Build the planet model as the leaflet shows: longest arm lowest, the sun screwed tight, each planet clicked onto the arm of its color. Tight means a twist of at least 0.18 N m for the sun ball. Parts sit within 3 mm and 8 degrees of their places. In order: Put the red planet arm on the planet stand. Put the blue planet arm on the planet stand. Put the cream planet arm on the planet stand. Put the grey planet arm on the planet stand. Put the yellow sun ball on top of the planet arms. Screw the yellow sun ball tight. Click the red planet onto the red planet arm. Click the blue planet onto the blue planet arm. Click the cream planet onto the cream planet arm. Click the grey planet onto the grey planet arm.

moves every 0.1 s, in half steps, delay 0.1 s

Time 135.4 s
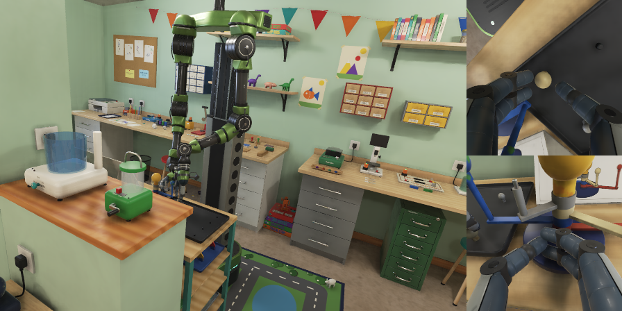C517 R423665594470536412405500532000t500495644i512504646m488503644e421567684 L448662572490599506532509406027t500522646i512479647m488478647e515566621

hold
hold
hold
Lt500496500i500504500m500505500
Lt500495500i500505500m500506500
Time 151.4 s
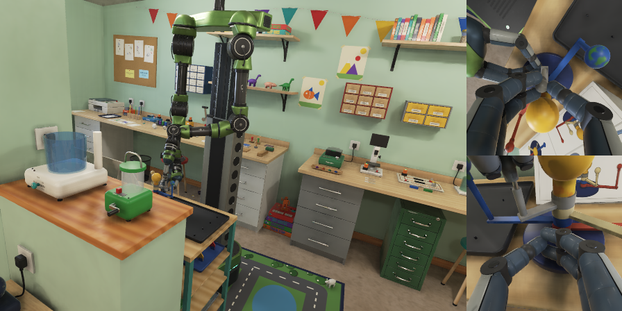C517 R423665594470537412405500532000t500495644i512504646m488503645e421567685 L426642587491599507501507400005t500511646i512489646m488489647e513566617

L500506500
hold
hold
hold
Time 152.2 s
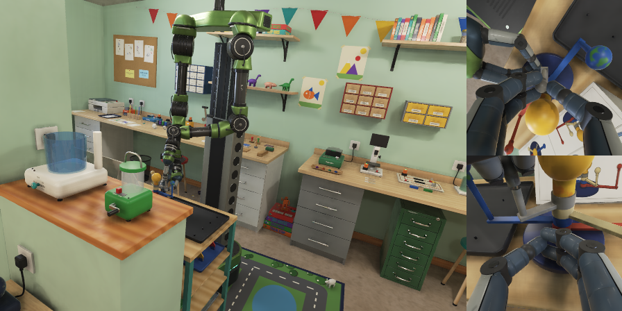C517 R423665594470537412405500532000t500495644i512504646m488503645e421567685 L426643587491599507501507400004t500510645i512489646m488489647e513566617

L500516500t500478487i500518491m500521490
L500518500t500481490i500516492m500519491
L501520502t500479489i500518492m500521490
L501522502
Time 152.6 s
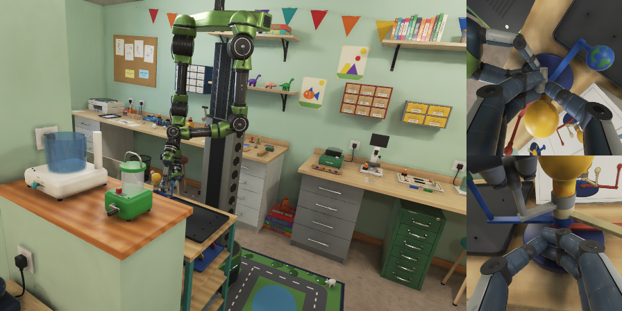C517 R423665594470537412405500532000t500495644i512504646m488503645e421567685 L426644587491599507501507400001t500508644i512490646m488490646e512566617

hold
Lt500478488m500520491
Rm500502501 L503514501
L503506501
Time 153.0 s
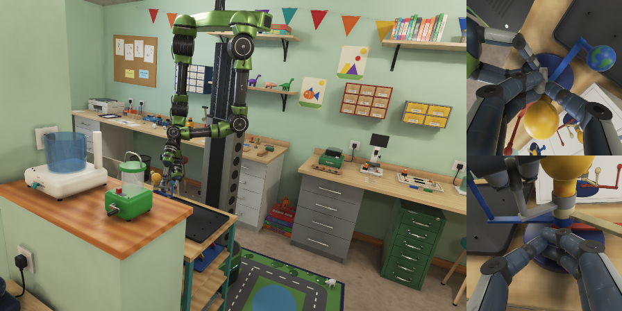C517 R423665594470537412405500532000t500495644i512504646m488503645e421566685 L426645587491599507501507400001t500508644i512490646m488490646e512566617

L504502503
L504498503
L501496502
L501494502
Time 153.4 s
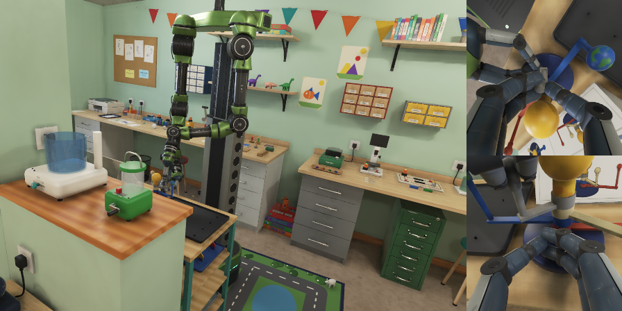C517 R423665594470537412405500532000t500495644i512504646m488503644e421567685 L426644587491599507501507400001t500508644i512490646m488490647e513566617

hold
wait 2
Lt500488494i500509496m500510495
Lt500499500i500501500m500501500
Lt500501500i500499500m500499500
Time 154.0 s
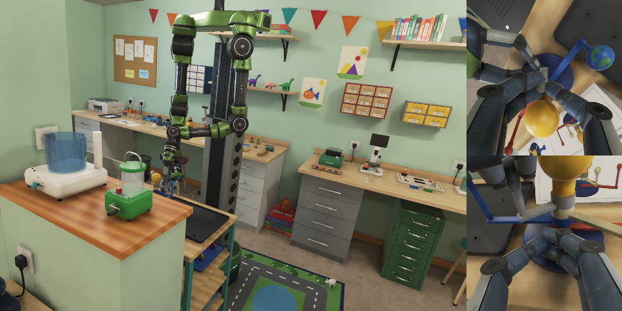C517 R423665594470537412405500532000t500495644i512504646m488503644e421567685 L426644587492599507501507400002t500509644i512490646m488490647e513566617

L503496501t500502500i500497500m500497500
Lt500503499i500496499m500496499
Lt500508499i500492499m500492499
Lt500512500i500489500m500488499
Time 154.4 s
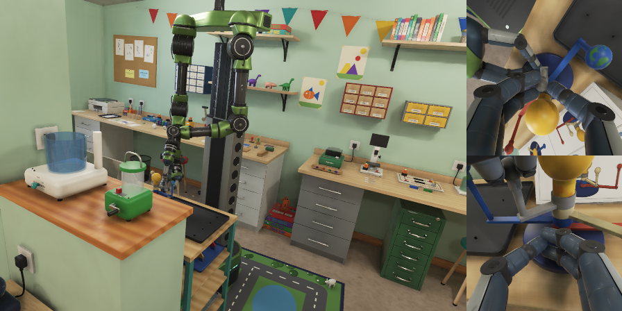C517 R423665594470537412405500532000t500495644i512504646m488503644e421567685 L426643587491599507501507400009t500513644i512487646m488486647e513566617

Lt500510501m500491500
Li500495501m500495500
hold
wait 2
R498506505 L500492500
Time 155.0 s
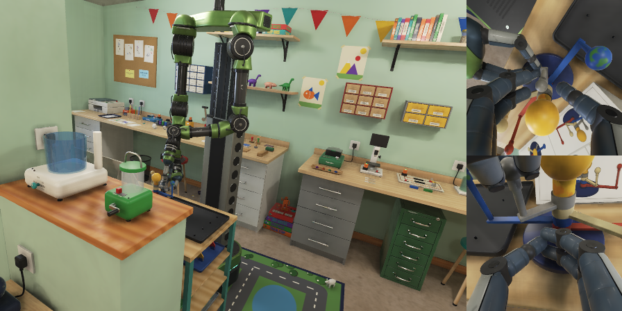C517 R423665594470537412405500532000t500495644i512504646m488503644e421567685 L426643587491599507501507400029t500523645i512477647m488477646e513566617

R498498505 L500474500
R497488511 L516452496500494500500
R497476520 L543434490500484500500
R496470534 L579430481500470500500
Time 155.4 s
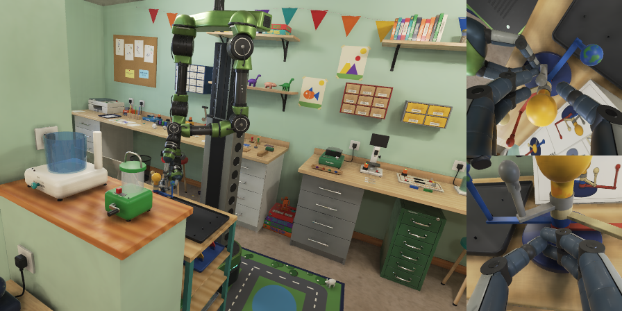C517 R422664595470538413405500533000t500495644i512504646m488504645e421567688 L427638587491599507503507400029t500523645i512477647m488477646e514566617

R496470550 L612436474500458500500
R494474563 L633446467500450500500
R494476567 L641452465500448500500
R492478568 L642452462499446498500
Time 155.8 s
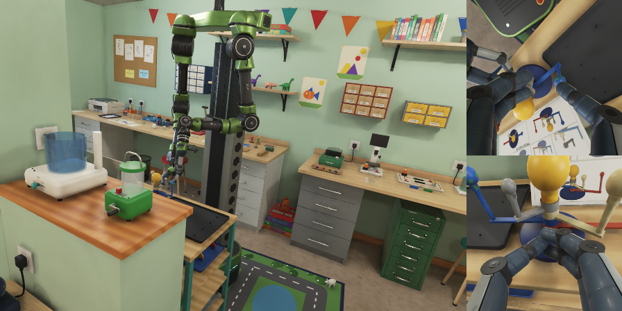C517 R421658603470538413405500533000t500495644i512504646m488505646e421566702 L445627582489599505526508404029t500523645i512477647m488477646e526564622

R491480569m500499500 L643452464499446498500
R490480568t500501499 L640458463499446498500
R490482565 L635466466499450498500
R493484554t500502500 L610486471499458498500
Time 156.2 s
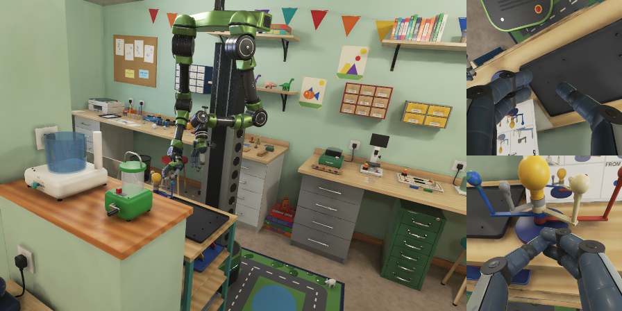C517 R420654615470538413405500533000t500495644i512504646m488504646e422563715 L469619576488599502554508416029t500523645i512477647m488477646e537558635

R494490542t500502500 L574514481499472498500
R497494527 L538528490
L515526494499494498500
hold
